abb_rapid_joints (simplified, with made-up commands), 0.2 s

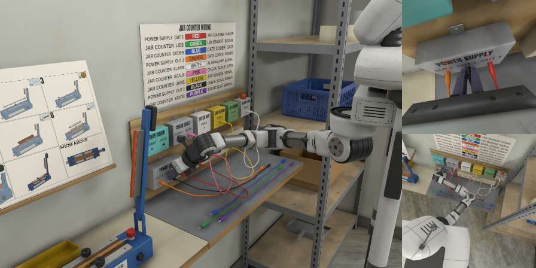R joints 39 76 -85 112 -144 91 77, 830 112 94, 68 -11 -73, -16 -99 0, 11. Torso joints 623. Base. Camera 174 1096 654, 45 -83 -32, -88 -47 -1
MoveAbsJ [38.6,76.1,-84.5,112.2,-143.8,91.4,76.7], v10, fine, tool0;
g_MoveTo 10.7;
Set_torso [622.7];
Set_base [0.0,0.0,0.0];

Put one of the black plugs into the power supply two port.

MoveAbsJ [38.7,76.1,-84.6,112.2,-143.8,91.3,76.6], v10, fine, tool0;
g_MoveTo 20.7;
Set_base [-0.2,0.0,0.0];
